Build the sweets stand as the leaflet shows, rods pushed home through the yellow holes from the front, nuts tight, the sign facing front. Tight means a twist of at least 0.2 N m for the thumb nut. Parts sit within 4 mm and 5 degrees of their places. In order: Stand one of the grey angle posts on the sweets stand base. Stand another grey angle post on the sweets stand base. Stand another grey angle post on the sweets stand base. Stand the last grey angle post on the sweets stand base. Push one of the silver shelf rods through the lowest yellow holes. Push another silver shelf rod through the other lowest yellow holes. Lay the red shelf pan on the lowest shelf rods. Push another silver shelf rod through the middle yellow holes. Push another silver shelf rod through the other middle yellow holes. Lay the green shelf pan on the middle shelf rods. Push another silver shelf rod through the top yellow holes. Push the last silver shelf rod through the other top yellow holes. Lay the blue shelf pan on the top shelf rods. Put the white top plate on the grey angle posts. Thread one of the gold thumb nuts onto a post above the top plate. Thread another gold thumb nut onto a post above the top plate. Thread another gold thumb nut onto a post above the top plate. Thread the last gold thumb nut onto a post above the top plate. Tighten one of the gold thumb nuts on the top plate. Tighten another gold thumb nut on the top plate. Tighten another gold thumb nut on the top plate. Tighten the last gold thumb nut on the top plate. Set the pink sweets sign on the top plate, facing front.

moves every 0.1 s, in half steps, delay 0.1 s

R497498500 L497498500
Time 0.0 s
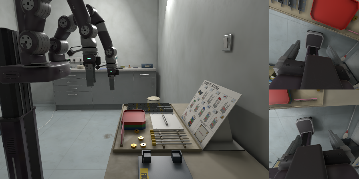C511 R449534453499600500513500401094e416416459 L462556537500600500513500401094e429438545

R499492502 L497494500
R499478502e500482500 L499480502e500482500
R497462500e500464500 L499462502e500464500
R496452502e500454500 L499450502e499452502
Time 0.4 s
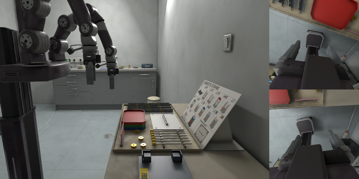C511 R449530453499600500513500401094e415412459 L462551537500600500513500401094e428434545

R496448502e496454502 L496448502e497452500
R497450500e497456500 L496452502e499454502
R499462502e507462498 L497464500e504462498
R499482502e514476499 L499480502e507478498
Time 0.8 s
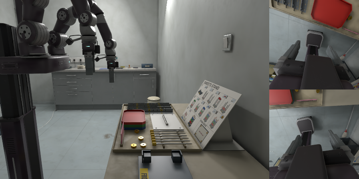C511 R449520453499600500513500401094e415402459 L461542537500600500513500401094e428424545

hold
hold
L497498500
hold
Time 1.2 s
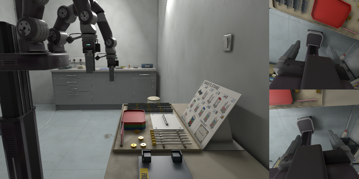C511 R449520453499600500513500401094e416401459 L462541537500600500513500401094e429423545

hold
B504496498
B512489494
B523480490
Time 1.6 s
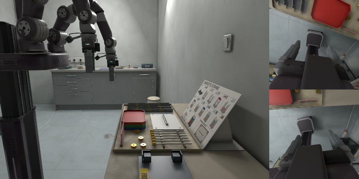C511 R449519452500600500512500401094e418401457 L463541536500600500512500401094e431423543

B532472486
B539465483
B544460480
B547457479
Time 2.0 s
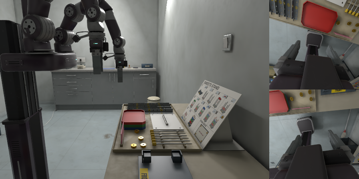C511 R465520435499600500508500400094e433401442 L482541518500600500507500400094e450423528

B546457479
B543460480
B538465482
B532472486
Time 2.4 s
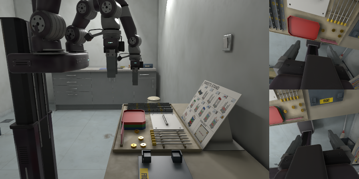C511 R481520414499600501502501400094e448401424 L503541496500600500501500400094e471423508

B522481490
B512490495
hold
hold
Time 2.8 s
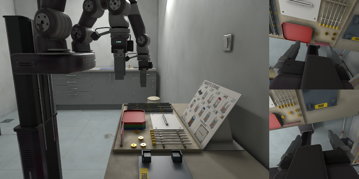C511 R486520407499600500500500400094e453401418 L510541489500600500499500400094e478423502

hold
hold
hold
hold
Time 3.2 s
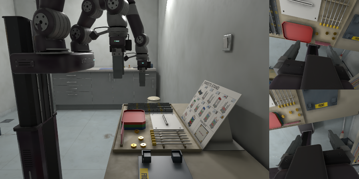C511 R485520408499600500500500400094e454401418 L509541489500600500499500400094e478423502

hold
R495496503
hold
hold
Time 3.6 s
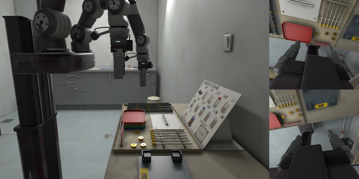C511 R485520408499600500500500400094e454401418 L509541489500600500499500400094e478423502

R509492523504482498460 L497510534500500500460
R521486546511462496460 L495520569500500500460
R528478570515446494460 L491530602500500500460
R532474581518440491477 L491534617500500500479
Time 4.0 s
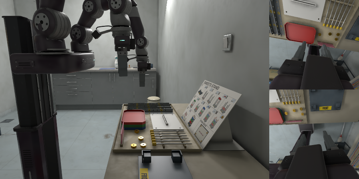C511 R489518416501600506523506403052e453401421 L509545501500600500499500400045e480425509

R528476573515446492500 L490532609
R521482556512456492500 L490526590501500498500
R520484551512458489500 L492522579
R522482552513458490500 L493522577
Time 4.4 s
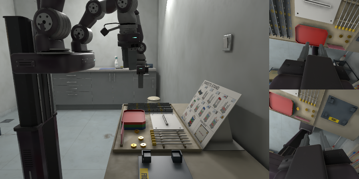C511 R495514429503599516556511418038e453400424 L508552522500600499499499400034e484429522

R522480555512456489500 L492524585
R522480555513458487500 L493526590
R521482554512460486500 L493526583
R521482554512460486500 L495522574
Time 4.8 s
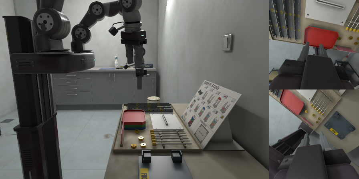C511 R500510440505597524578512439038e453400427 L507557539500600499499499400034e485434536

R526478563513450482500 L492522582
R531474572515444479500 L491526592
R527476567514448480500 L494526586
R521480554511458483500 L497524573503500497500
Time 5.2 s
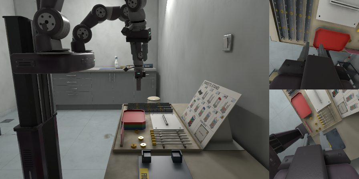C511 R506506453506594535596504472038e455401430 L506563557500600499499499400034e485440549

R511488530507476488500 L509538565503500490500
L521556559503500481500
L534568541501500474500
L542572522501500467500
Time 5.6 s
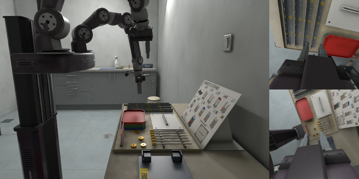C511 R508505458507592538598500482038e455402431 L510574568511599499499499400034e483452557

L545570509503500466500
L543562502504500467500
L535546498503500471500
L520522498501500483500
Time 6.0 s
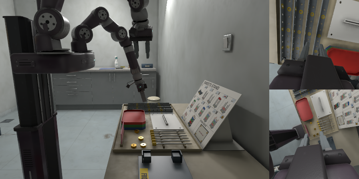C511 R508505457507592538598500482038e455402431 L519588570532595500499500400034e471473552

hold
hold
hold
hold
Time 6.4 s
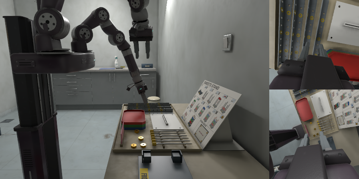C511 R508505458507592538598500482038e455402431 L520589570535594500499500400034e470475551

R497498497
R495498496 L497496497
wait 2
R497498497
hold
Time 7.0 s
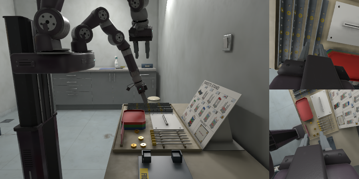C511 R508505457507592538598500482038e455402431 L520588570535594500499500400034e469475551

L503506497
L515530494
L525552492
L528558492
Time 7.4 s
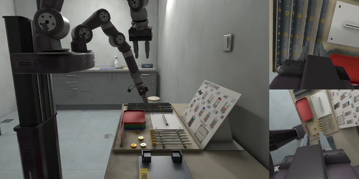C511 R508505457507592538598500482038e455402431 L523595569534594500499500400034e472481551

L525552495
L518540497500500497500
L510526498
L504512498
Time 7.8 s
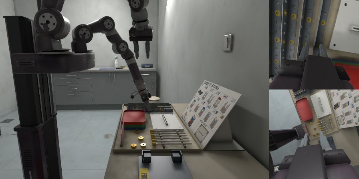C511 R508505457507592538598500482038e455402431 L528604568535594499499500400034e475491551

hold
hold
L500496497500500500466
hold
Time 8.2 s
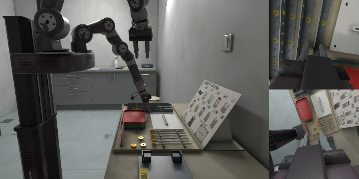C511 R508505457507592538598500482038e455402431 L528605568535594499499500400034e475491551

hold
hold
L497498500
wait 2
Re502502501 L498472499e506470502
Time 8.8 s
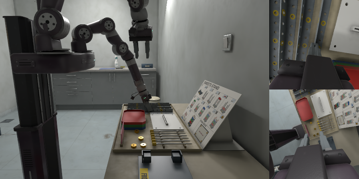C511 R508505457507592538598500482038e455402431 L528605568535594499499500400002e475491551

Re498502499 L500442497e507440501
Re500504500 L498410490499498502500e508408499
L494394479495492503500
L489406457486484507500
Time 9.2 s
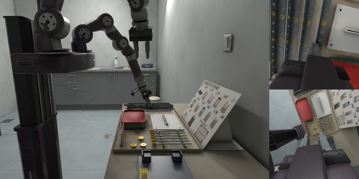C511 R508505457507592538598500482038e455402431 L528591567535594500501499400002e476474551

L487432437478476511500
L488456433477474512500
L490468434478474513500
L486470420474470515500
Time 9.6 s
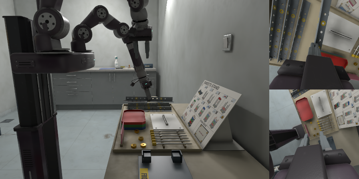C511 R508505457507592538598500482038e455402431 L525578555529596493518487403002e481460547

L483464405472464518500
L483464411475466518500
L486468423479470516500
L485470428479470516500
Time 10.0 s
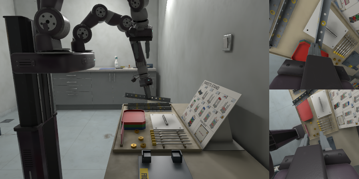C511 R508505457507592538598500482038e455402431 L523572538520596482543475413002e486452541

L486470423477468518500
L485466415476466522500
L483462408477464525500
L483466418481468523500
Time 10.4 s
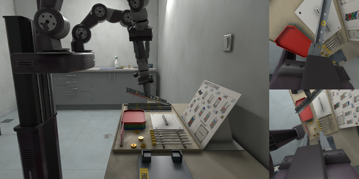C511 R508505457507592538598500482038e455402431 L520566522512595472566471431002e489445533

L485472430483474520500
L486468423482470524500
L483460408480464530500
L480454392479460535500
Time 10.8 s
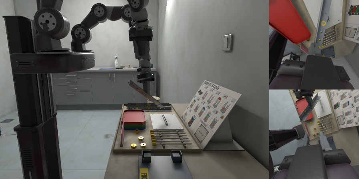C511 R508505457507592538598500482038e455402431 L517559505503592462584478451002e490441525

L480452387479458537500
L481460404482464534500
L485470428487474525500
L489482463491486514500
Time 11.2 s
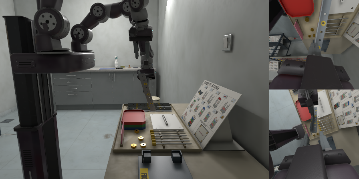C511 R508505457507592538598500482038e455402431 L513551484492587451597496478002e490437516

L495490488496494505500
hold
hold
hold
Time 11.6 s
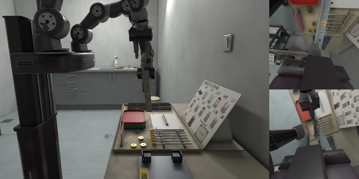C511 R508505457507592538598500482038e455402431 L512549481491585448598500482002e490437515

L498498499
R497502500
R498522506
R500544513
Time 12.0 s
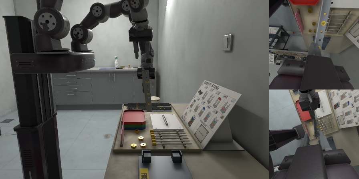C511 R508507457507592538598500482038e456403431 L512549481491585448598500482002e490437515

R500550516500498500500
R500546513
R498540514e534518510 Le499500502
R500532513
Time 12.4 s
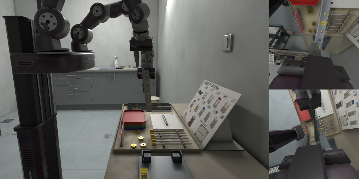C511 R508517461506592538599501483038e463408433 L513550481491585448598500482002e490437515

R499518507
R497504503
hold
R497498500500500500462
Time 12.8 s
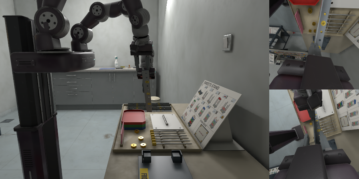C511 R508519462506592538599500483038e465409434 L513550481491585448598500482002e490437515

hold
hold
hold
hold
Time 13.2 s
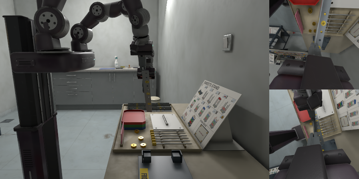C511 R508519462506592538599500483002e465409434 L513550481491585448598500482002e490437515

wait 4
R496498502
hold
hold
R497498500502500501500
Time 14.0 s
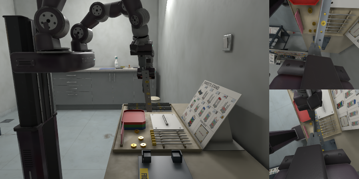C511 R508519462507592538599500483002e465409434 L512550481491585448598499482002e490437515

L498498499500500500532
hold
hold
hold
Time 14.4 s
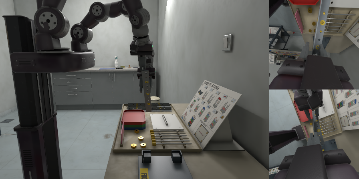C511 R508520462506592538599501483002e465409434 L513549481491585448598500482034e490437515

L497494503
L500476516
R498496499500504500500 L503454531
R503496484501522506500 L505450554502506494500
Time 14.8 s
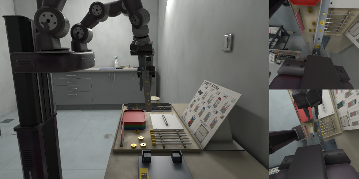C511 R508519462506592538598501482002e465409434 L513545484491585448598499482034e488433518

R507494464501544514500 L505464575506514487500
R513492443503566521500 L506506599512528476500
R518492432502580525500 L506546614517538464500
R519490427501586527500 L508566619519542461500
